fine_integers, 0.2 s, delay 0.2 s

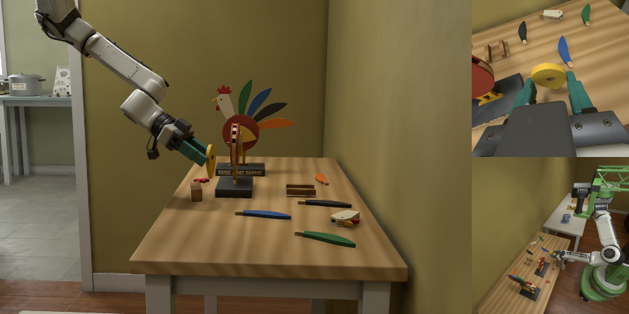R 612 219 923, 81 -23 -53, -25 -97 4, 50. Base. Camera 767 -1060 1175, -6 98 -19, 100 6 0
61211,21934,92334,26076,-3028,14279,5035,0,0,0

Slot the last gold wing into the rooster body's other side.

60603,25959,92473,24009,138,13629,4037,22,0,1
